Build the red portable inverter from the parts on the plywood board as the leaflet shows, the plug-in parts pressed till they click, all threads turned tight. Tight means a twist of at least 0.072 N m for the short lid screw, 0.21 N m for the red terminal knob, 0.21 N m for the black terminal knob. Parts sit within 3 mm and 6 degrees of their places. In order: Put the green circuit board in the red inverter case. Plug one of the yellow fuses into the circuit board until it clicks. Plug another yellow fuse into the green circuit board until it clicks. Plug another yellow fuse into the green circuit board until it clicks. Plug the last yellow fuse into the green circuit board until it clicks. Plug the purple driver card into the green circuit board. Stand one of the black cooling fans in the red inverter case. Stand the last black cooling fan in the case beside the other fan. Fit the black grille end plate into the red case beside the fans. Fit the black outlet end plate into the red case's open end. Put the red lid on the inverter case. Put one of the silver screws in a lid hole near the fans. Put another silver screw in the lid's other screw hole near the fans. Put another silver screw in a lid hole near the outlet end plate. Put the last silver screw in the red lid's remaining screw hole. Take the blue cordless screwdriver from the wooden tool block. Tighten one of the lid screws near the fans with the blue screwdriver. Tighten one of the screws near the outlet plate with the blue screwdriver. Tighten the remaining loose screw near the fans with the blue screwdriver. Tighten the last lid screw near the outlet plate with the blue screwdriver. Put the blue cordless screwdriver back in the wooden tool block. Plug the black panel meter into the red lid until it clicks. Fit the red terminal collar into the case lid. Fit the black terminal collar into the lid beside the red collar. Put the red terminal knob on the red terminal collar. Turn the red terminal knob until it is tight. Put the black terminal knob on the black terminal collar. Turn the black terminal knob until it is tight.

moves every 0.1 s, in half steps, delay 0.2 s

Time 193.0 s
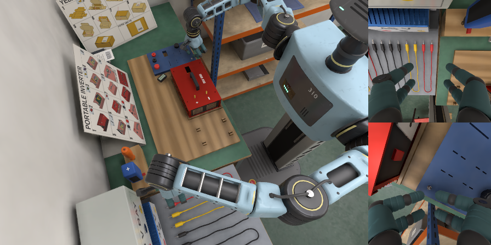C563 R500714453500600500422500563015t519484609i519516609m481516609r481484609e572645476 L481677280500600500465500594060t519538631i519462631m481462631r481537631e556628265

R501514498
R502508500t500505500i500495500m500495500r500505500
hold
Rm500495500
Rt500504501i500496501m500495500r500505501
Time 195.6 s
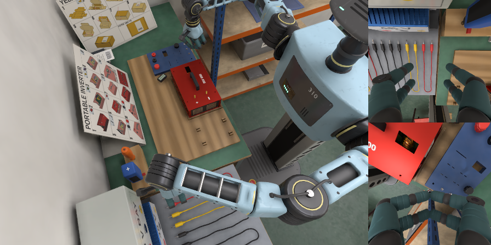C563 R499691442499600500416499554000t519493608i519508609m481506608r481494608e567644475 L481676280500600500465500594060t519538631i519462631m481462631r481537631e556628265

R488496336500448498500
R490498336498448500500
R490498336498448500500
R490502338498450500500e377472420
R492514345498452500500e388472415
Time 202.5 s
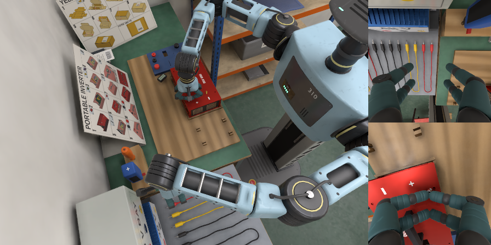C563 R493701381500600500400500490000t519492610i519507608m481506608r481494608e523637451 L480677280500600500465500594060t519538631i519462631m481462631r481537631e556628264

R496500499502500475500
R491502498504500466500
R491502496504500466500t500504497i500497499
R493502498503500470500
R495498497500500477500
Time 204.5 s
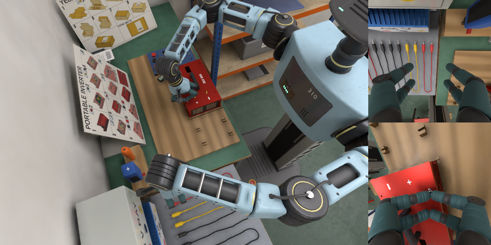C563 R491702381527596502404527491000t519494608i519509609m481506608r481494608e518639444 L480677280500600500465500594060t519538631i519462631m481462631r481537631e556628264

R502500500t500501500
R503500497
hold
R506500499
R506500500i500494496
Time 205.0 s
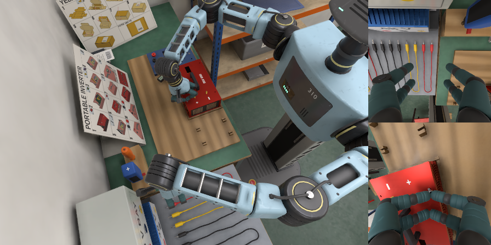C563 R491702381527596502404527491000t519494608i519509610m481506608r481494608e518639443 L480677280500600500465500594060t519538631i519462631m481462631r481537631e556628264

R507500502
hold
R505500503
R502500501
hold
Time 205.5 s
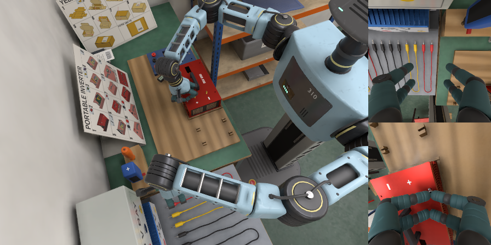C563 R491702381527596502404527491000t519494608i519509609m481506608r481494608e518639444 L480677280500600500465500594060t519538631i519462631m481462631r481537631e556628264

R501502498
hold
R504502499
hold
hold
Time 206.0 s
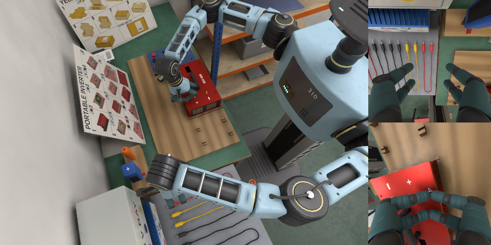C563 R491702381527596502404527491000t519494608i519509609m481506608r481494608e518639444 L481677280500600500465500594060t519538631i519462631m481462631r481537631e556628264

R504500499
hold
hold
hold
R504502499
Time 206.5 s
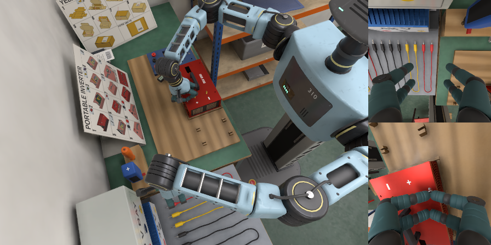C563 R491703381527596502404527491000t519494609i519509609m481506608r481494608e518639444 L480677280500600500465500594060t519538631i519462631m481462631r481537631e556628264

R503504497e496494491
hold
hold
R502504500
R504504499
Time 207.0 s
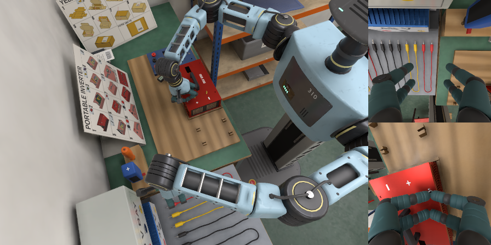C563 R491703381527596502404527491000t519494608i519509609m481506608r481494608e518638443 L481677280500600500465500594060t519538631i519462631m481462631r481537631e556628264

Rt500501501i500494495
R506502500
hold
R507502502
R505502503
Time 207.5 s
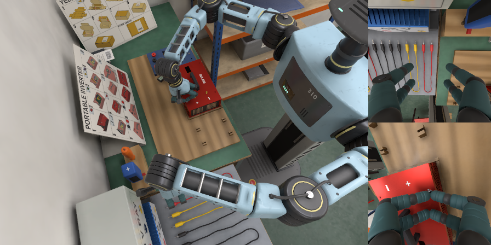C563 R491703381527596502404527491000t519494608i519509609m481506608r481494608e518638443 L480677280500600500465500594060t519538631i519462631m481462631r481537631e556628264

hold
hold
R504502501
R504498499
R504496499
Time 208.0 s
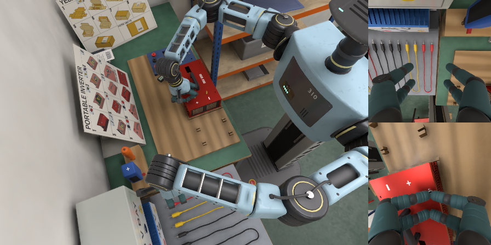C563 R491703381527596502404527491000t519494609i519509609m481506608r481494608e518638443 L481677279500600500465500594060t519538631i519462631m481462631r481537631e556628265

R504494499
R504492501500500506500
R506492500500500515500
R511492501499500527500t500503497i500496498m500496498r500504498
R513494501498500533500
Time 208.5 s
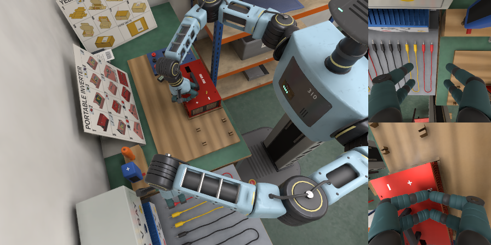C563 R492702381524597502403524491000t519492611i519507607m481506608r481494608e518638444 L480677280500600500465500594060t519538631i519462631m481462631r481537631e556628265

R513494501496500532500
R510496500496500526500i500498500
R506496500498500517500
R506498499499500513500
hold
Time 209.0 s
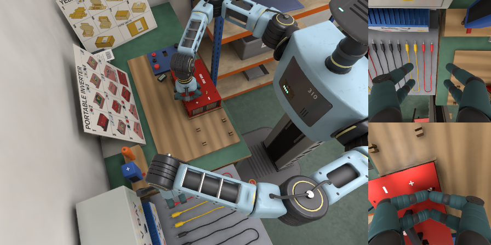C563 R493701381505600500401505491000t519492610i519507608m481506609r481494609e522637450 L481677280500600500465500594060t519538631i519462631m481462631r481537631e556628265

hold
hold
hold
hold
R496500501501500487500
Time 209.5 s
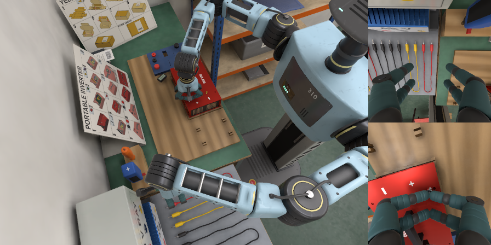C563 R493701381500600500400500491000t519492610i519507608m481506609r481494609e523637451 L480677280500600500465500594060t519538631i519462631m481462631r481537631e556628265

R492502500502500475500
R488502501502500468500
R491500498503500472500
R494498500502500483500t500504497
R500498498502500491500
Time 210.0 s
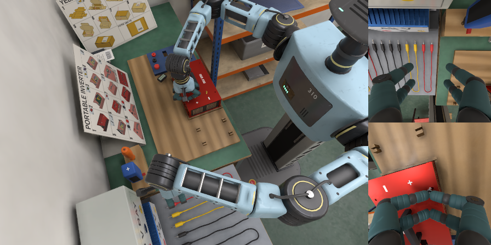C563 R492702381514599501401514491000t519492610i519507609m481506609r481494609e521637448 L480677280500600500465500594060t519538631i519462631m481462631r481537631e556628265

R502500501
R504502501
hold
R502504501
hold
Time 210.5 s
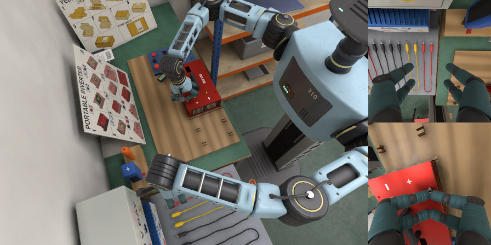C563 R491702381520598502402520491000t519493609i519508609m481506609r481494609e519638446 L481677280500600500465500594060t519538631i519462631m481462631r481537631e556628264

R502502501
R502502500
R504504499
hold
hold
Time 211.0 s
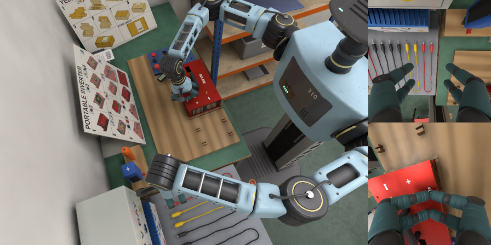C563 R491702382520598502402520491000t519494608i519509609m481506609r481494609e519638446 L480677280500600500465500594060t519538631i519462631m481462631r481537631e556628265

hold
R504502499
hold
R503504497
Ri500495497
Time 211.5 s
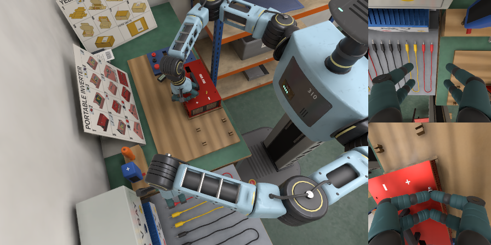C563 R491703381520598502402520491000t519494608i519509609m481506609r481494609e519638446 L480677280500600500465500594060t519538631i519462631m481462631r481537631e556628264

R501504498
Rt500501500i500494496
hold
R506502499
hold
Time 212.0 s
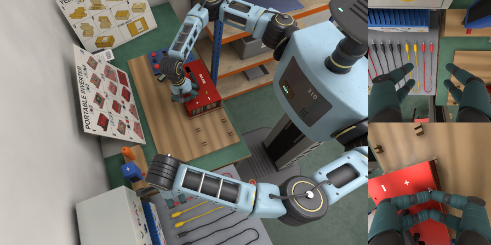C563 R491703381520598502402520491000t519495607i519509610m481506609r481494609e519638446 L480677280500600500465500594060t519538631i519462631m481462631r481537631e556628265

R506502500
hold
R504502501
hold
hold
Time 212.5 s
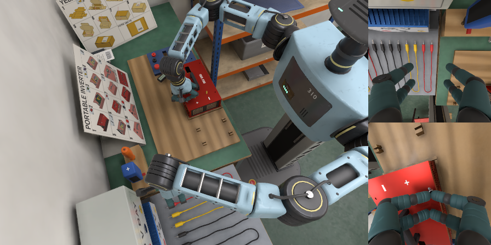C563 R491703381520598502402520491000t519495607i519509610m481506609r481494609e519638446 L480677280500600500465500594060t519538631i519462631m481462631r481537631e556628265

R504498499t500500502i500493495
R504496499
R504494499
R504492499500500502500
R508492498499500511500
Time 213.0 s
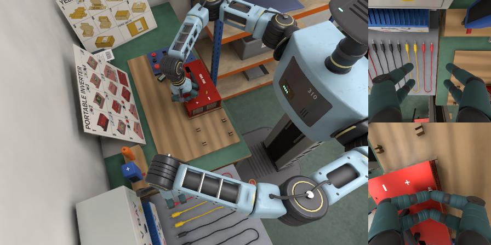C563 R491703381520598502402520491000t519494609i519509610m481506609r481494609e519638446 L480677280500600500465500594060t519538631i519462631m481462631r481537631e556628264

R512490499497500521500t500503498
R514492499497500528500
R514494499498500525500
R510496500499500519500
R506496499499500513500
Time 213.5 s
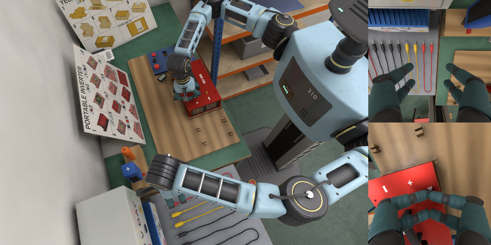C563 R492701381508600500401508491000t519492611i519507608m481506609r481494609e521638449 L481677280500600500465500594060t519538631i519462631m481462631r481537631e556628265

R504498499500500508500t500504496i500497498
hold
hold
hold
hold
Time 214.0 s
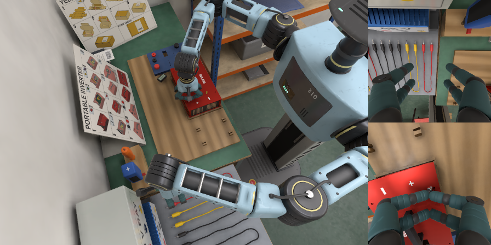C563 R493701381500600500400500491000t519492610i519507608m481506609r481494609e523638451 L480677280500600500465500594060t519538631i519462631m481462631r481537631e556628265

R500498500501500487500
R496500501502500475500
R494500501503500464500e475494465
R494500500503500462500
R494500500505500462500i500497499
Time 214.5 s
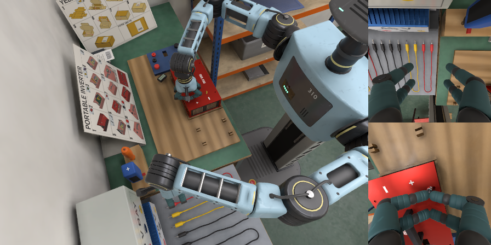C563 R493701381512599501401512491000t519493610i519507608m481506609r481494609e521638448 L481677280500600500465500594060t519538631i519462631m481462631r481537631e556628265

R496500499503500464500
R496500501503500470500
R498500500502500477500
R500498500502500485500
R502498500
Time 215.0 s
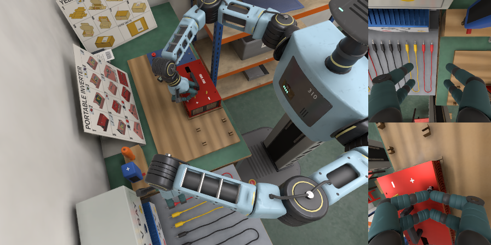C563 R492701381535594503407535491000t519493610i519508609m481506609r481494609e517638442 L480677280500600500465500594060t519538631i519462631m481462631r481537631e556628264

R502500500
R502502501500500500500
hold
R504502501
R504502501
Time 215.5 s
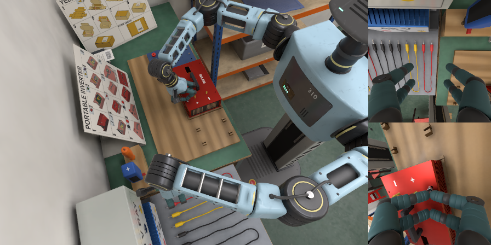C563 R491702382540592504409540491000t519493609i519508609m481506609r481494609e516639440 L480677280500600500465500594060t519538631i519462631m481462631r481537631e556628264

R504502501
R502502501
R502504500
hold
hold
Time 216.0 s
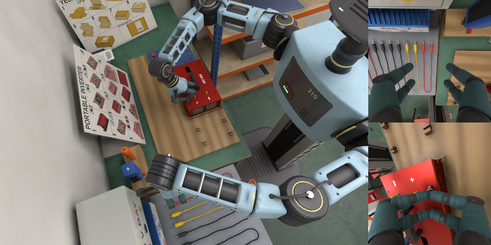C563 R492702382540592504409540491000t519493609i519508609m481506609r481494609e516639440 L480677280500600500465500594060t519538631i519462631m481462631r481537631e556628264

hold
hold
R501500498
Ri500495497
R503500497
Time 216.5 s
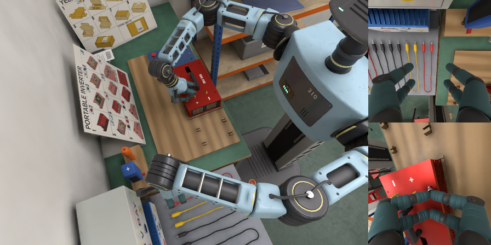C563 R491702382540592503409540491000t519494608i519509610m481506609r481494609e516639440 L480677280500600500465500594060t519538631i519462631m481462631r481537631e556628264

R506498499
hold
R506498500
R505500503
R503500503
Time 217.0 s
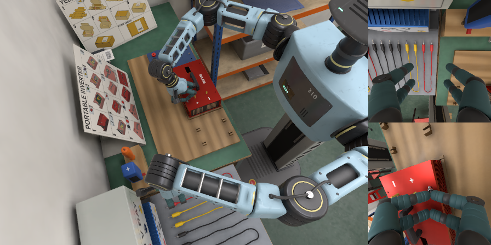C563 R492702382540592504409540492000t519494608i519509610m481506609r481494609e516639440 L480677280500600500465500594060t519538631i519462631m481462631r481537631e556628264

R500500502i500494496
hold
R499498496
R501500498
hold
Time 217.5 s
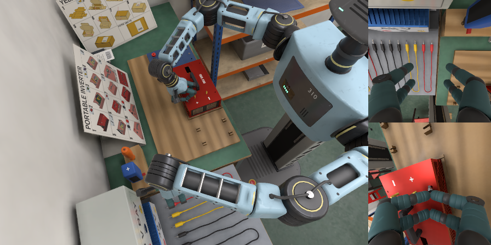C563 R492702382540592504409540491000t519494608i519509610m481506609r481494609e516639440 L480677280500600500465500594060t519538631i519462631m481462631r481537631e556628264

R504500499
hold
hold
R504500499
R504502499t500502500i500494495
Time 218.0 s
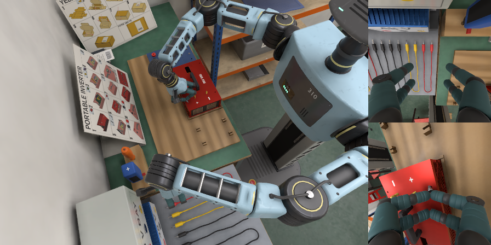C563 R491702382540592504409540492000t519494608i519509610m481506609r481494609e516639440 L480677280500600500465500594060t519538631i519462631m481462631r481537631e556628264

R504504499
R503504497
hold
hold
hold
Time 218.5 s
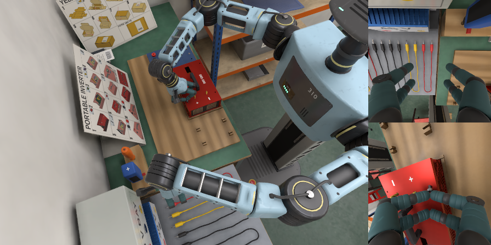C563 R492703382540592503409540491000t519493609i519508609m481506609r481494609e516639440 L481676280500600500465500594060t519538631i519462631m481462631r481537631e556628265

R503502495
R505502497
hold
R504502499
R502502500
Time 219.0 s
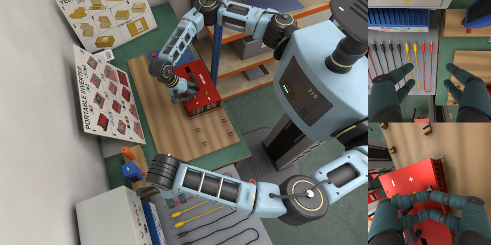C563 R492703382540592503409540491000t519493609i519508609m481506609r481494609e516639440 L481677280500600500465500594060t519538631i519462631m481462631r481537631e556628265

R501502498
hold
R503500495
R503496497
R503494497
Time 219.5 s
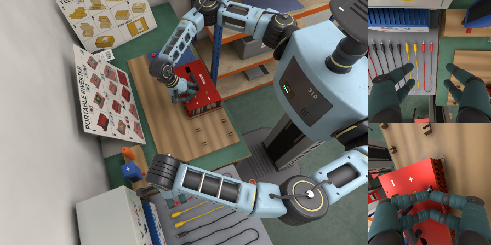C563 R492703382540592503409540491000t519493610i519508608m481506609r481494609e516639440 L481677280500600500465500594060t519538631i519462631m481462631r481537631e556628265

R501492498
R503492497500500508500i500496498
R506492499498500517500t500503497
R510492500497500528500
R510494500497500536500t500504497
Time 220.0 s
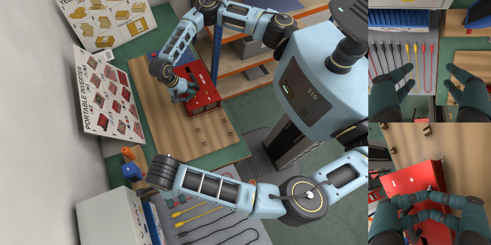C563 R492702381538592504408538491000t519493610i519507608m481506609r481494609e516639440 L480677279500600500465500594060t519538631i519462631m481462631r481537631e556628264

R510496500498500540500
R510496498497500538500
R508498498496500534500
R508496498497500528500
R506498499497500519500t500504497
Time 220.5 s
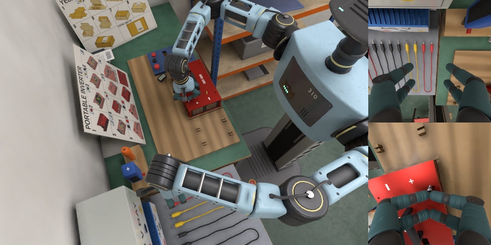C563 R493701381510599501401510491000t519493610i519508609m481506609r481494609e521637449 L481677280500600500465500594060t519538631i519462631m481462631r481537631e556628265

R506498499499500513500
R504498499500500506500
hold
hold
hold
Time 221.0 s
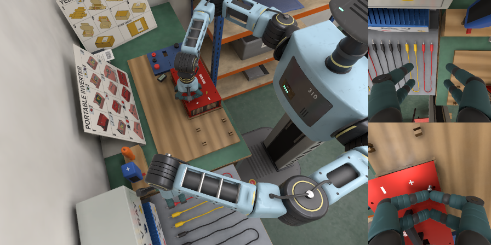C563 R493701381500600500400500491000t519493610i519508609m481506609r481494609e523637451 L480677280500600500465500594060t519538631i519462631m481462631r481537631e556628265

hold
R502498500504500499500
R501496498510500498500
R500496498518500498500
R500494498526500496500
R498494499530500495500e467484449
R500494498529500493500
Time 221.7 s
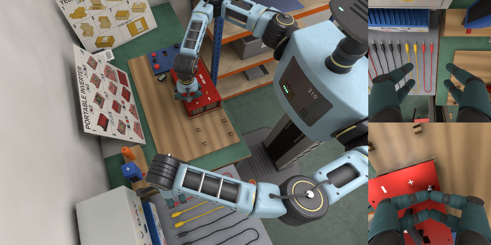C563 R493701381502600508400503491000t519493610i519508609m481506609r481494609e520636447 L480677280500600500465500594060t519538631i519462631m481462631r481537631e556628265

R497494497530500495500
R499492496530500495500
R497494497530500495500
R497494497529500493500
R497494497529500493500t500504496i500497498
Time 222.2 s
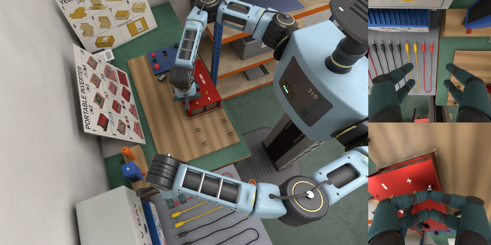C563 R492699381507596528401509492000t519493610i519508609m481506609r481494609e515634438 L480677280500600500465500594060t519538631i519462631m481462631r481537631e556628264

R499494496527500493500e481488441
R500496498524500496500
R500496498518500498500e489484455
R500496500512498499500
R502498500508498500500
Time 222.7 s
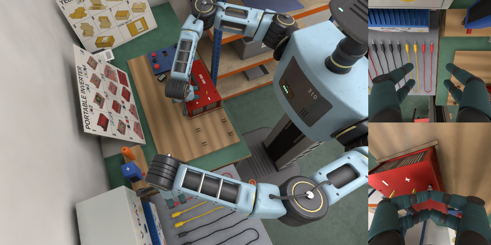C563 R491698381512588546401516495000t519494608i519509609m481506609r481494609e511632427 L480677279500600500465500594060t519538631i519462631m481462631r481537631e556628264

hold
hold
hold
R502500501499500502500
R502500501500500506500t500502499i500494496
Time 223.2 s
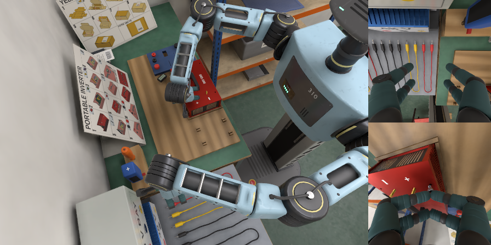C563 R491698381512585551402517495000t519494608i519509610m481506609r481494609e510631423 L480677279500600500465500594060t519538631i519462631m481462631r481537631e556628264

R504498501499500513500
R506498500498500517500
R506500500499500521500
R504500501499500521500
R504500501499502521500
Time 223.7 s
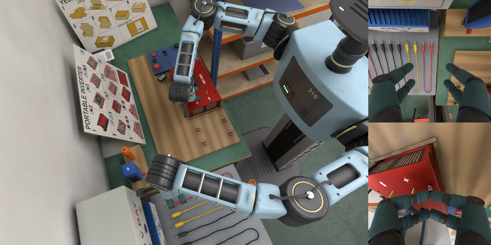C563 R491698381504587550400508494000t519494608i519509610m481506609r481494609e510630425 L480677279500600500465500594060t519538631i519462631m481462631r481537631e556628264

R506500500499502521500
R506500500499500521500
R506500500501500520500
R504500501500500516500
R504500501501500512500
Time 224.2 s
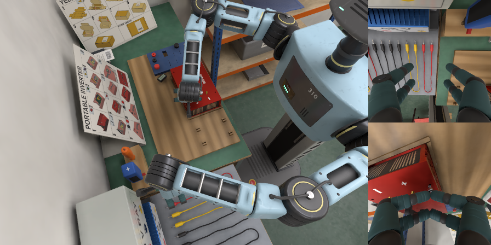C563 R492699381492586550400493495000t519494608i519509610m481506609r481494609e511629426 L480677279500600500465500594060t519538631i519462631m481462631r481537631e556628264

R504500501500500508500
hold
hold
hold
R500498500t500502500i500494495
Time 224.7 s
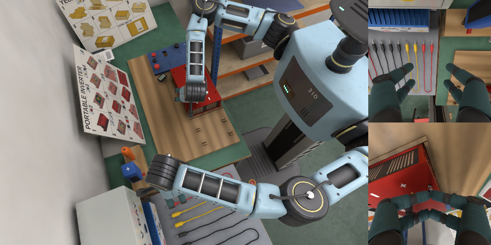C563 R492699382485585550401486495000t519494608i519509610m481506609r481494609e511629427 L480677280500600500465500594060t519538631i519462631m481462631r481537631e556628264

hold
hold
R502500500
R502502500500500502500
hold
R502504500
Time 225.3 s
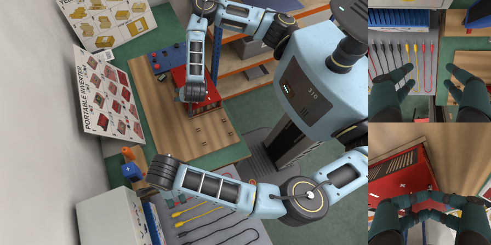C563 R492699382485585550401486495000t519493610i519508609m481506609r481494609e511629426 L480677279500600500465500594060t519538631i519462631m481462631r481537631e556628264

R502504500
R502504500
R502504500t500504497i500497499
hold
hold
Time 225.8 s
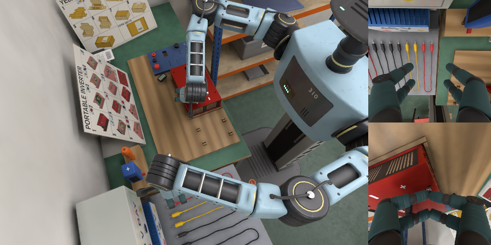C563 R492699381485585550401485495000t519492611i519506607m481506609r481494609e511629426 L481677280500600500465500594060t519538631i519462631m481462631r481537631e556628264

R500502500
hold
R500500500t500505496i500498502
R500498500
R500496500
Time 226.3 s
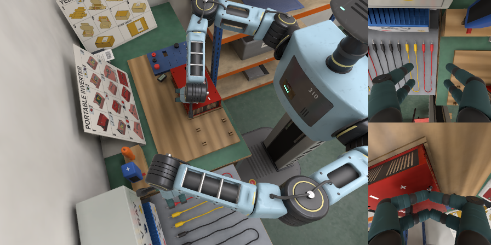C563 R492700381485585550401485495000t519492611i519506606m481506609r481494609e511629426 L481677280500600500465500594060t519538631i519462631m481462631r481537631e556628265

hold
R502498501
hold
R506500500
R506500500
